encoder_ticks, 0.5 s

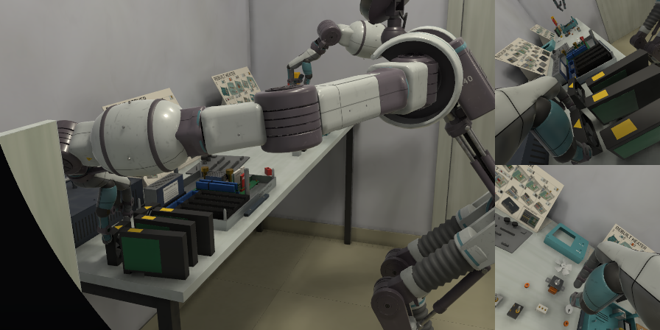R joints 148 94 -101 127 76 -71 35, 586 -461 1011, 0 0 -100, 100 0 0, 2, tips 21 42 153, 24 74 155, 9 54 93. L joints 122 73 -97 63 132 -86 -97, 678 655 862, 0 -2 -100, -14 99 -2, 48, tips 21 -10 153, 21 -104 154, 9 -54 86. Torso joints 340. Base. Camera -33 1528 1325, 38 -88 -29, -92 -39 -4
3734,3119,898,3491,2918,1237,2448,2,21,42,153,24,74,155,9,54,93,3440,2884,942,2763,3546,1071,949,48,21,-10,153,21,-104,154,9,-54,86,340,0,0,2048

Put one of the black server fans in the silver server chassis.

3734,3120,898,3491,2918,1237,2447,2,21,42,153,23,74,155,9,54,93,3469,2890,969,2773,3527,1033,986,34,23,-48,147,25,-67,148,9,-55,80,340,0,0,2048
